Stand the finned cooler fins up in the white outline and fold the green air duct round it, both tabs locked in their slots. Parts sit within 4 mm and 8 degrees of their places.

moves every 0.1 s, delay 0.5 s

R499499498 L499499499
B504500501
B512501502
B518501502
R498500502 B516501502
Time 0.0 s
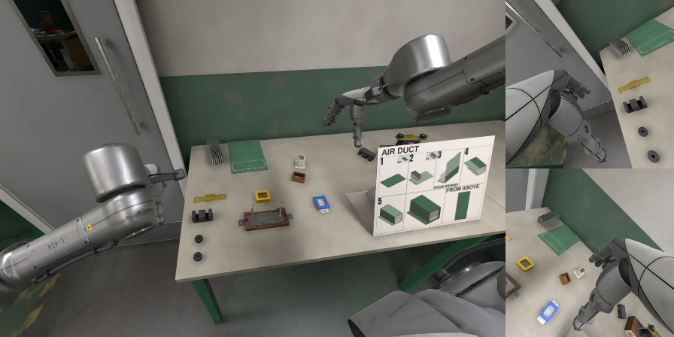C542 R566580369500600499462501593104t509490633i525612635m507613635r489613631e604478281 L442608331501600500539500408104t509510633i525388635m507387635r489387631e383598269

B508500501
L502497495 B503500501
hold
B502500500
B503500500
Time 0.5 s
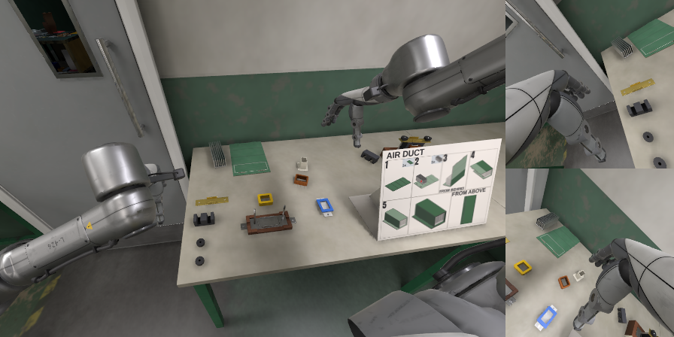C542 R566581370500600499462501593104t509490633i525612635m507613635r489613631e604478281 L442608331501600500539500408104t509510633i525388635m507387635r489387631e384598269

B505500501
B506501501
B506501501
B506500501
B507500501
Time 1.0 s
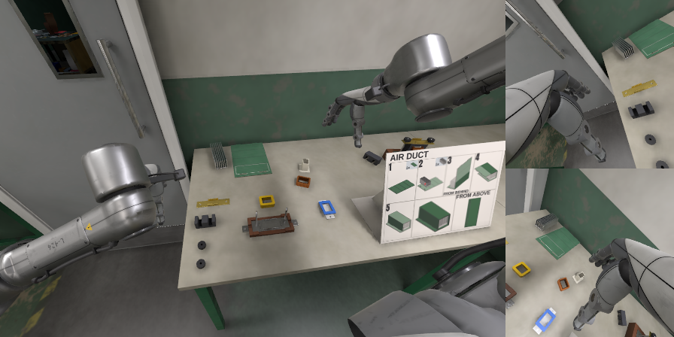C542 R566580369500600500462500593104t509490633i525612635m507613635r489613631e603477282 L442608331500600500539500408104t509510633i525388635m507387635r489387631e383598270

B508500501
B509501501
B509501501
B510501501
B510500502
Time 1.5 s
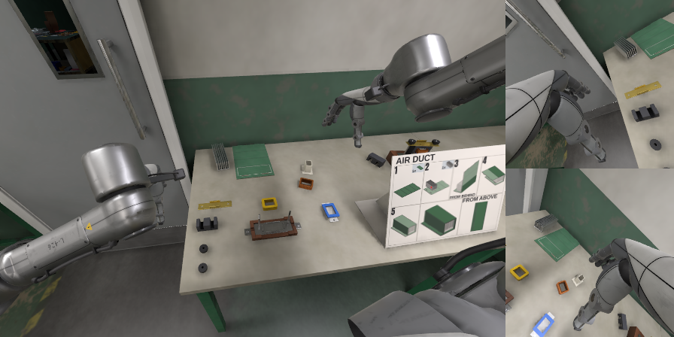C542 R566580369500600500462501593104t509490633i525612635m507613635r489613631e603477282 L443608331500600500539500408104t509510633i525388635m507387635r489387631e383598270

B510500502
B511500501
B511501501
L499500499 B511501502
B511501502
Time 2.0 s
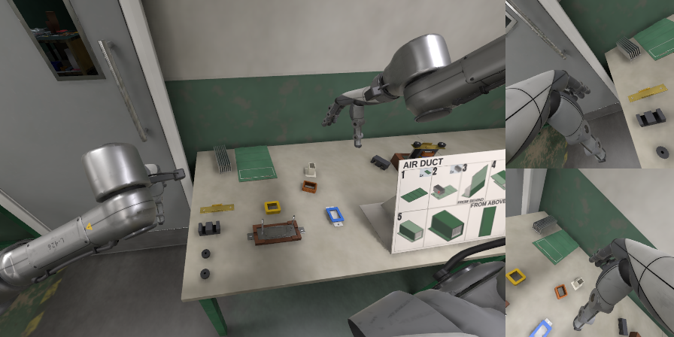C542 R566580369500600499462501593104t509490633i525612635m507613635r489613631e603477281 L443608331501600500539500408104t509510633i525388635m507387635r489387631e384598269

B511501501
B510500501
B510500502
B510501502
B510501501
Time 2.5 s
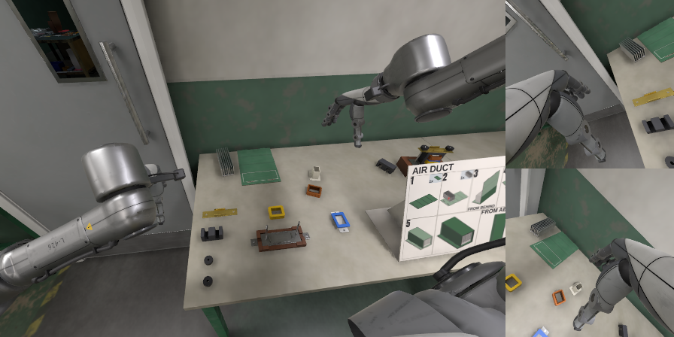C542 R566580369500600499462501593104t509490633i525612635m507613635r489613631e604477281 L443608331501600500539500408104t509510633i525388635m507387635r489387631e384598269

B509500501
B508500501
B508500501
B507501501
B506501501
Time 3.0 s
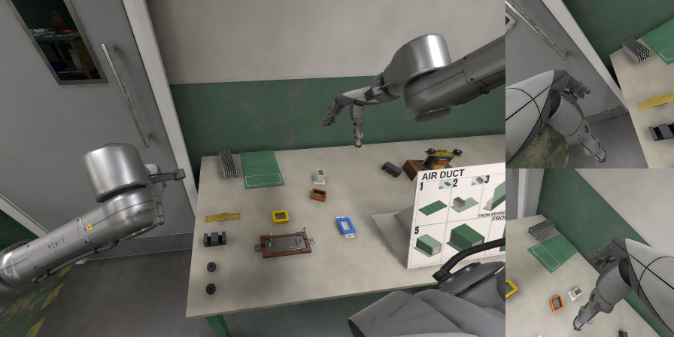C542 R566580369500600499462501593104t509490633i525612635m507613635r489613631e603477281 L442608331500600500539500408104t509510633i525388635m507387635r489387631e384598269

B506500501
B505500501
B504500501
hold
B502500500
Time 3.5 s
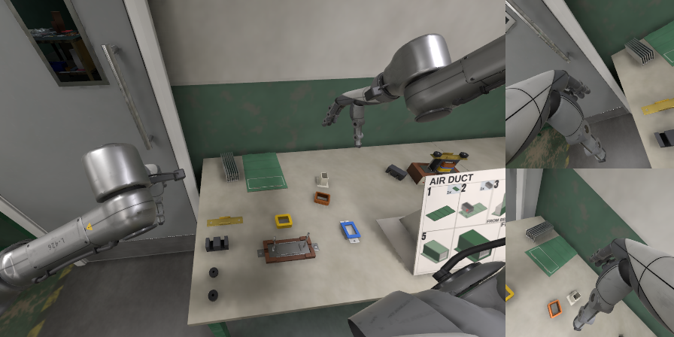C542 R566580369500600499462501593104t509490633i525612635m507613635r489613631e603477281 L443608331500600500539500408104t509510633i525388635m507387635r489387631e384598269

hold
hold
hold
hold
hold
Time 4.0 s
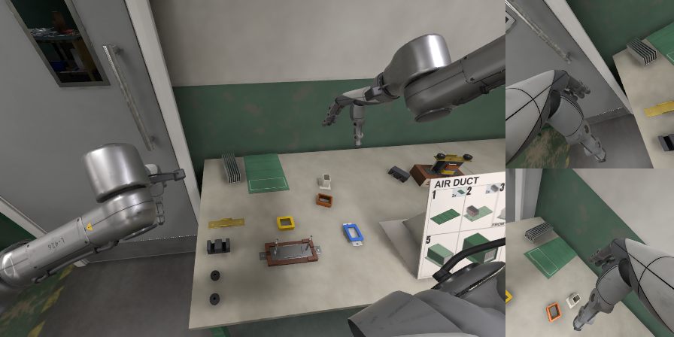C542 R566580369500600499462501593104t509490633i525612635m507613635r489613631e603477281 L443608331501600500539500408104t509510633i525388635m507387635r489387631e384598269

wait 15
R501498500501500501500
R503495504502500502500
R507491509504500503500
R511489514505500505500
R516487518507500507500
R520487521508500508500
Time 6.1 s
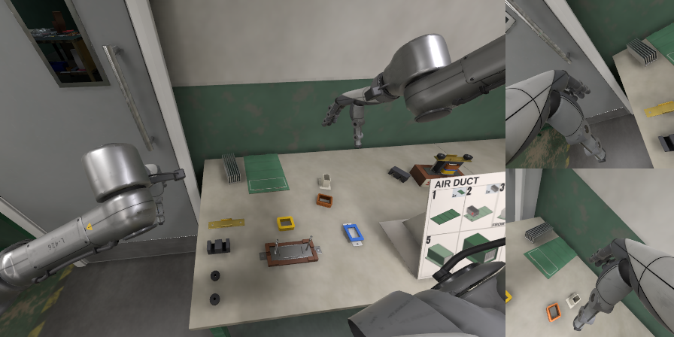C542 R566580369500600500462501593104t509490633i525612635m507613635r489613631e604478281 L443608331501600500539500408104t509510633i525388635m507387635r489387631e384598269

R523487524509500509500
R525490526510499510500
R526496527510498510500e539544505
R525504527510498510500
R521514528509496510500
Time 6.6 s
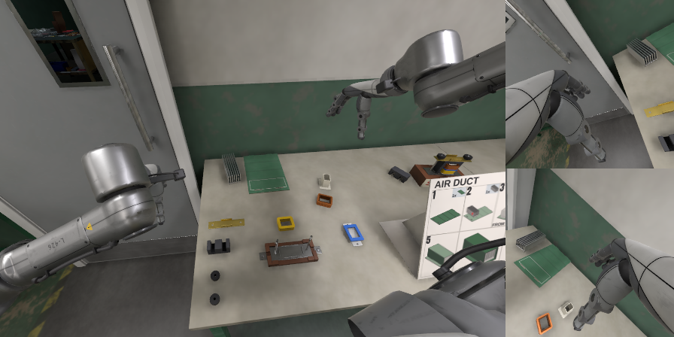C542 R571576376493599507462491592104t509490633i525612635m507613635r489613631e612482280 L443608331501600500539500408104t509510633i525388635m507387635r489387631e384598269

R513522529508494509500e527560522
R503532529507493508500e521565528
R489540528506491506500e511566536
R474546528505488504500e501565541
R459549526504485502500e489562548
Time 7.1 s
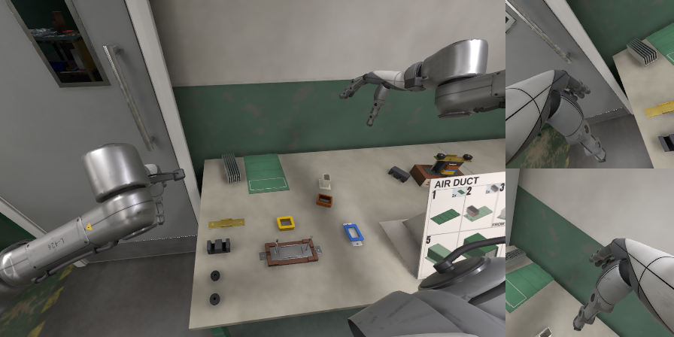C542 R583573392475594523464468588104t509490633i525612635m507613635r489613631e630501281 L442608331501600500539500408104t509510633i525388635m507387635r489387631e383598269

R445551523504482500500e478556551
R432549518504481498500
R422545512503479496500
R415540507504477493500
R413534502505475490500
